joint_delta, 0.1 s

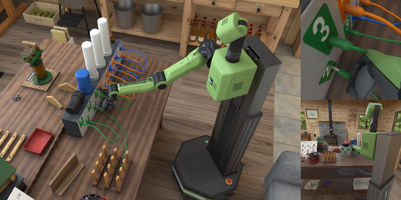R joints 45 12 44 -75 131, 690 -308 821, 63 27 -73, -46 -64 -62, 0, tips 16 37 106, 19 53 108, 7 45 63, -11 44 56. Torso joints 726. Base. Camera 801 911 2345, -22 -61 -76, -94 34 0

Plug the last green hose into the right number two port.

R504501503494498500t502511494i502490493m500499501r500500500
